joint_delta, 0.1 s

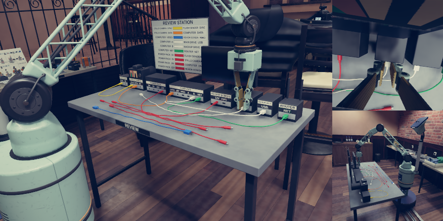R joints 26 43 93 0 44 -25, 784 -364 46, 0 0 -100, -1 -100 0, 16. Torso joints 17. Base. Camera -251 -874 466, 67 65 -36, 67 -74 -8

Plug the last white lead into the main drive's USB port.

R500500501500500497515 B500500500
